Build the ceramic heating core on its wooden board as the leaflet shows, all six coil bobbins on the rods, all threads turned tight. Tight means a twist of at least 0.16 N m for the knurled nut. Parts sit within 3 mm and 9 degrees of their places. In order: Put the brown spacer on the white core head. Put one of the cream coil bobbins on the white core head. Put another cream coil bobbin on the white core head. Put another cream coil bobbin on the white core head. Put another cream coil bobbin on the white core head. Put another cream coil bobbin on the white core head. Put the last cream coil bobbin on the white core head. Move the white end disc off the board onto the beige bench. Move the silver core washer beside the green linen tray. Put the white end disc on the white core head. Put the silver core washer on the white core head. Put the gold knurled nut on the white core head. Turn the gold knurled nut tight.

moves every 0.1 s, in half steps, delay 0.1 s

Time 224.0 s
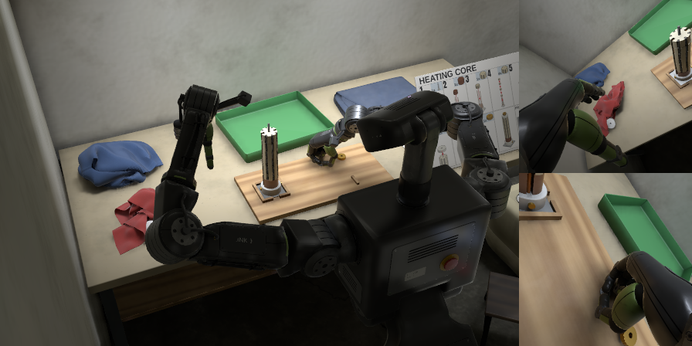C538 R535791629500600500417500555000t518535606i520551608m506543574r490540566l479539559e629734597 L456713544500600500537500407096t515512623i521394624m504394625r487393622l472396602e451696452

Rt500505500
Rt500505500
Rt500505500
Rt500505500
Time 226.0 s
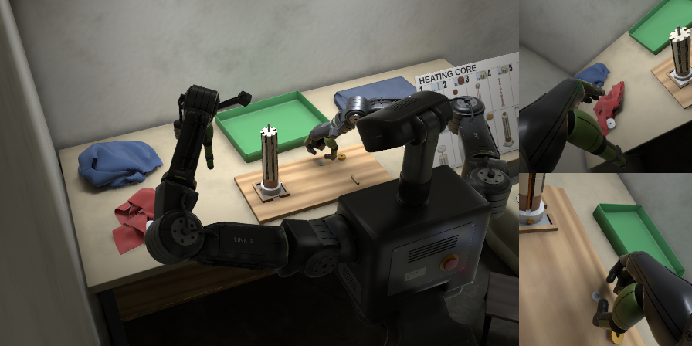C538 R535782629500600500417500555017t516524606i517570608m507543573r490541564l478539559e629728596 L456713543500600500537500407096t515512623i521394624m504394625r487393622l472396602e451696452

hold
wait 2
R504498498
R504500498
R504514498
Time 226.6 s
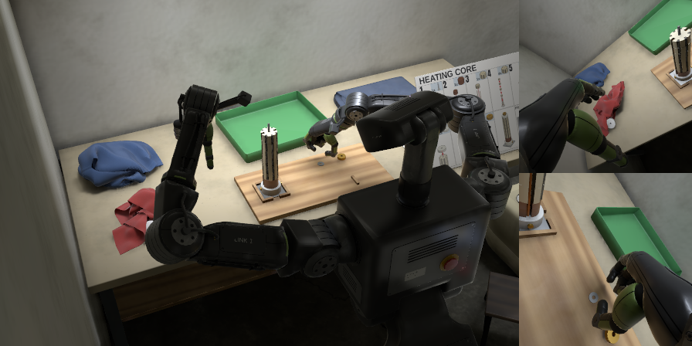C538 R534781629500600500417500555018t517524606i517570608m507543574r490541565l478539559e629728596 L456713544500600500537500407096t515512623i521394624m504394625r487393622l472396602e451696452

R503530500
R503540500
R503538500
R504528498
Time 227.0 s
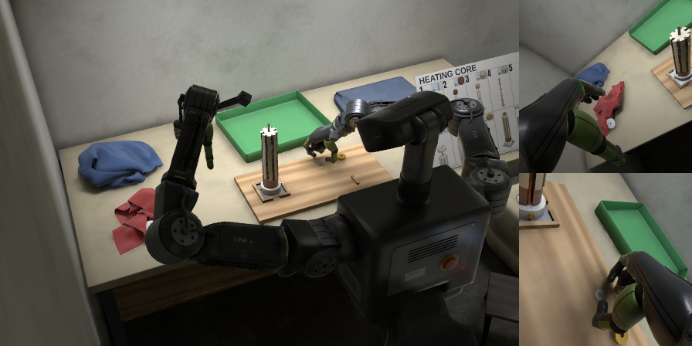C538 R535788629500600500417500555018t517524606i517570608m507543574r490541565l478539559e629731597 L456713544500600500537500407096t515512623i521394624m504394625r487393622l472396602e451696452

R504518498
hold
R503502500
hold
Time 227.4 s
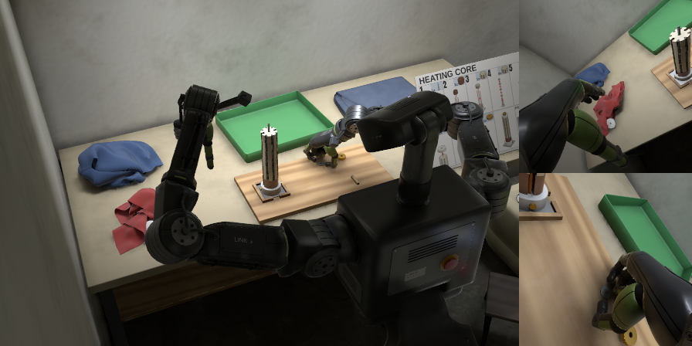C538 R535791629500600500417500555018t517524606i517570608m507543574r490541565l478539559e629733597 L456713544500600500537500407096t515512623i521394624m504394625r487393622l472396602e451696452

hold
Rt501505500i501495500
hold
Ri501495500
Ri500495500
Rt500501500i500495500
